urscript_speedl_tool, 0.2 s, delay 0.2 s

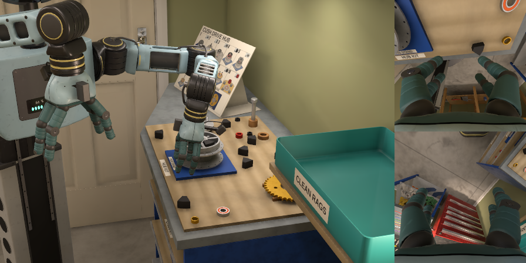R -227 414 876, 0 100 0, 72 0 70, 112, tips 19 -66 131, 19 66 131, -19 66 131, -19 -66 131. L -36 665 1266, -21 98 -1, 10 1 -99, 61, tips 19 39 131, 19 -38 131, -19 -38 131, -19 38 131. Base. Camera 785, 0 41 91, 100 0 0

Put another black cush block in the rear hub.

speedl(in_tool([0.000, -0.002, 0.000, 0.00, 0.00, 0.00]), a=5) # right
rq_move(0) # right
set_thumb([0.000, 0.000, 0.000]) # right
set_index([0.000, 0.000, 0.000]) # right
set_middle([0.000, 0.000, 0.000]) # right
set_ring([0.000, 0.000, 0.000]) # right
speedl(in_tool([0.017, 0.013, 0.092, 0.01, 0.03, 0.04]), a=5) # left
rq_move(114) # left
set_thumb([0.000, 0.000, 0.000]) # left
set_index([0.000, 0.000, 0.000]) # left
set_middle([0.000, 0.000, 0.000]) # left
set_ring([0.000, 0.000, 0.000]) # left
set_base([0.000, 0.000, 0.00])
